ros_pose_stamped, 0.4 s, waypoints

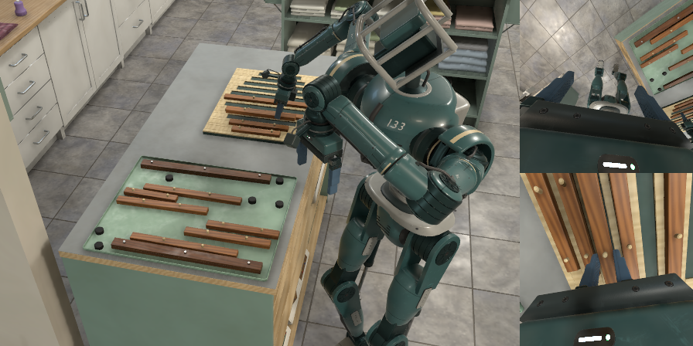R 40 -631 59, 15 -14 -98, -69 -73 0, 25. L 398 123 447, 0 0 -100, 0 -100 0, 110. Base. Camera 1015 972 1297, -38 -68 -63, -87 49 -1
right_pose: {position: {x: 0.0403, y: -0.6307, z: 0.0593}, orientation: {x: 0.924, y: -0.369, z: 0.095, w: 0.037}}
right_gripper: {position: 0.0252}
left_pose: {position: {x: 0.3979, y: 0.1226, z: 0.4465}, orientation: {x: 1.000, y: 0.000, z: 0.000, w: 0.000}}
left_gripper: {position: 0.1100}
base: {forward: 0.0000, left: 0.0000, turn_left: 0.000}

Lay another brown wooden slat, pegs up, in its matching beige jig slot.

right_pose: {position: {x: 0.0394, y: -0.6313, z: 0.0564}, orientation: {x: 0.924, y: -0.368, z: 0.095, w: 0.039}}
right_gripper: {position: 0.0000}
left_pose: {position: {x: 0.3982, y: 0.1228, z: 0.4464}, orientation: {x: 1.000, y: 0.000, z: 0.000, w: 0.000}}
